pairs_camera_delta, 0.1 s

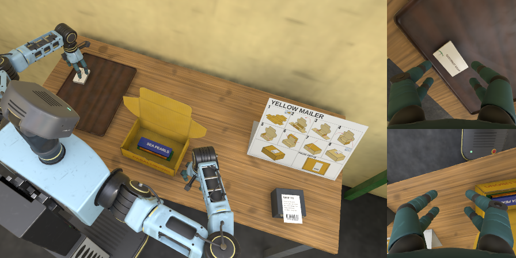R 11 193 1171, -10 47 88, -85 -50 17, 50, tips 19 -33 131, 19 33 131, -19 33 131, -19 -33 131. L -555 -292 1471, -10 48 87, 66 69 -30, 71, tips 18 43 131, 19 -44 131, -19 -45 131, -19 45 132. Base. Camera 2085, 10 -47 -88

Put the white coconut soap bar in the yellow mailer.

R: position x=+0 y=+0 z=+0 rotation rx=+0.1 ry=+0.0 rz=+0.0 grip=-1 thumb thumb_x=+0 thumb_y=+0 thumb_z=+0 index index_x=+0 index_y=+0 index_z=+0 middle middle_x=+0 middle_y=-1 middle_z=+0 ring ring_x=+0 ring_y=+0 ring_z=+0 | L: position x=+2 y=+1 z=+3 rotation rx=+3.0 ry=-11.7 rz=-21.3 grip=-10 thumb thumb_x=+0 thumb_y=-2 thumb_z=+0 index index_x=+0 index_y=+4 index_z=+0 middle middle_x=+0 middle_y=+2 middle_z=+0 ring ring_x=+0 ring_y=-2 ring_z=+0 | base forward=+0 left=+0 turn_left=+0.0
